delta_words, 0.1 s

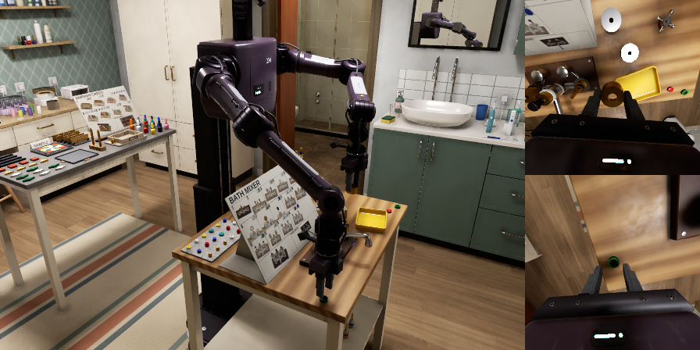R 174 768 941, 0 100 1, 64 0 77, 38. L 329 629 1350, 0 100 0, 70 0 72, 41. Base. Camera 814, 0 40 92, 100 1 0

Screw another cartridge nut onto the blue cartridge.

R down 7 tipaway 0 L left 19 up 14 near 48 ccw 5 close 6 B500500500
